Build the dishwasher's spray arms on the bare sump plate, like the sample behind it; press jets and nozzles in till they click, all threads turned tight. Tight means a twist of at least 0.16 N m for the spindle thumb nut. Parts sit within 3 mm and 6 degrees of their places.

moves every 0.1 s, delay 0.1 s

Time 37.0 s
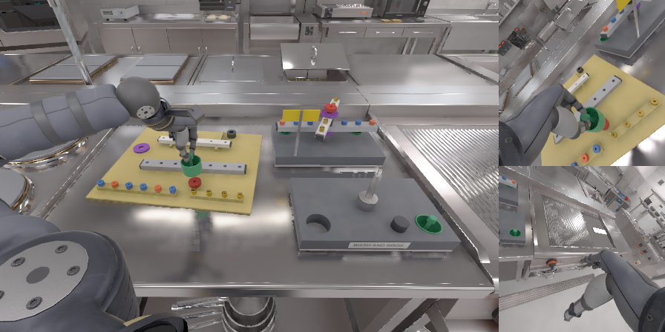C539 R629536250500600500566500575096t515488623i521606624m504606625r487607622l472604602e620534166 L465593376499600500470500405005t515469624i516443625m507455563r490457556l478458551e388550308 E541539

L550497481500507499500
L549497480500507500500
L549498479500508500500
L549499478500508500500
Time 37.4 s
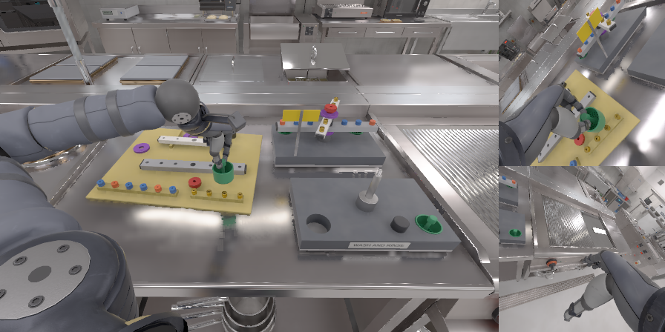C539 R630536250500600500566500575096t515488623i521606624m504606625r487607622l472604602e620534166 L487591368500600500459500409005t515469624i516443625m507455563r490457556l478458551e398552322 E541539

L548499477500507500500
L547499476500507500500e537505532
Re499499499 L547499475500507500500e541503529
L546500473500507499500e545502527
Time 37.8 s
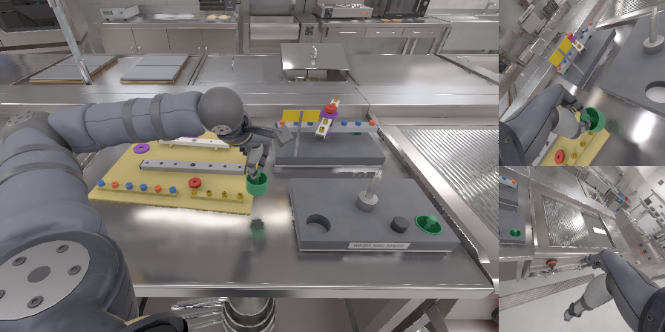C539 R629536250500600500566500575096t515488623i521606624m504606625r487607622l472604602e620534166 L508591357500600500450500414005t515469624i516443625m507455563r490457556l478458551e413555336 E541539

L546501473500507499500
L545501472500506500500
L544503471499506500500
L541505472499506500500
